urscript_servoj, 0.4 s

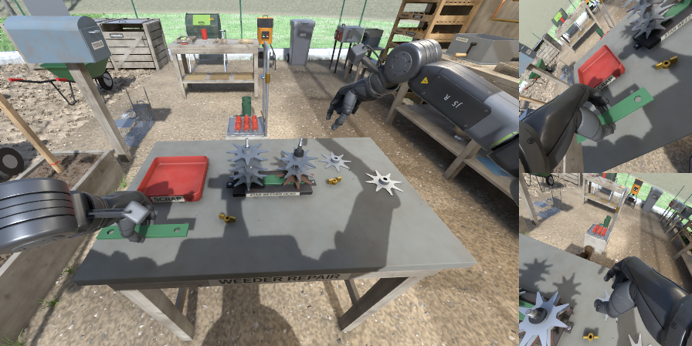R joints 104 42 -77 68 -95 66 -145, 679 -243 181, 1 34 -94, 100 -3 0, 27, tips 15 18 124, 15 76 125, 7 44 74, -10 41 66, -21 39 60. L joints 94 71 -80 139 59 -81 69, 412 239 63, 0 0 -100, -100 0 0, 25, tips 16 -26 124, 25 -66 126, 6 -66 125, -10 -43 56, -22 -42 51. Torso joints 202. Base. Head -3 34. Camera 151 -4 453, 75 -4 -67, -5 -100 1
servoj([1.8169, 0.7399, -1.3413, 1.1940, -1.6549, 1.1586, -2.5311]) # right
rq_move(184) # right
set_thumb([0.015, 0.018, 0.124]) # right
set_index([0.015, 0.076, 0.125]) # right
set_middle([0.007, 0.044, 0.074]) # right
set_ring([-0.010, 0.041, 0.066]) # right
set_little([-0.021, 0.039, 0.060]) # right
servoj([1.6471, 1.2346, -1.4028, 2.4265, 1.0383, -1.4207, 1.2112]) # left
rq_move(190) # left
set_thumb([0.016, -0.026, 0.124]) # left
set_index([0.025, -0.066, 0.126]) # left
set_middle([0.006, -0.066, 0.125]) # left
set_ring([-0.010, -0.043, 0.056]) # left
set_little([-0.022, -0.042, 0.051]) # left
set_torso([0.202])
set_base([0.000, 0.000, 0.0000])
set_head([-0.0469, 0.5897])

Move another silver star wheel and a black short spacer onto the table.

servoj([1.8470, 0.7519, -1.3389, 1.4923, -1.6866, 1.2124, -2.3143]) # right
set_little([-0.021, 0.040, 0.060]) # right
servoj([1.6490, 1.2337, -1.4010, 2.4257, 1.0415, -1.4223, 1.2103]) # left
rq_move(229) # left
set_thumb([0.017, -0.046, 0.118]) # left
set_index([0.022, -0.055, 0.123]) # left
set_middle([0.006, -0.059, 0.122]) # left
set_little([-0.021, -0.042, 0.051]) # left
set_base([0.000, 0.000, -0.0002])
set_head([-0.0488, 0.5887])
